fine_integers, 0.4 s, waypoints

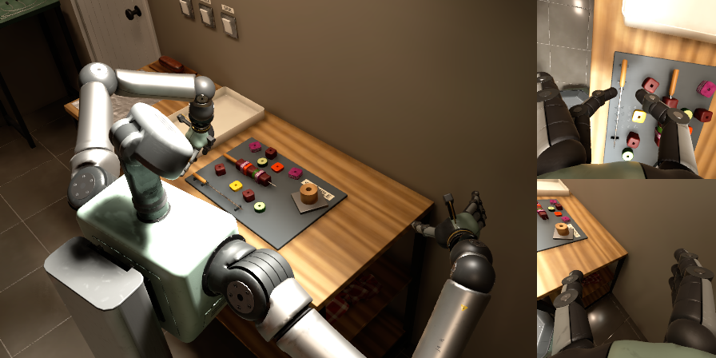R 528 -426 317, 77 48 -42, 62 -72 33, 126, tips 0 -75 145, 23 74 147, 0 74 147, -23 74 147. L 539 408 144, 7 32 -95, 99 -12 3, 26, tips 0 23 145, 23 -100 132, 0 -21 147, -23 -100 132. Base. Camera -375 -690 1249, 56 50 -66, 60 -80 -9
52806,-42581,31720,-22968,-11377,-16377,12610,0,-7530,14509,2303,7362,14674,0,7362,14674,-2303,7362,14674,53933,40756,14381,-21785,-19449,-3935,2600,0,2262,14470,2303,-9967,13187,0,-2107,14654,-2303,-9968,13186,0,0,0

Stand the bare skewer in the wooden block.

52820,-42590,31716,-22969,-11393,-16380,12610,0,-7528,14510,2303,7361,14675,0,7360,14675,-2303,7361,14675,53775,42147,11137,-21757,-17985,-4339,2765,0,2305,14495,2303,-10267,12887,0,-2164,14653,-2303,-10268,12886,-1,-2,-1
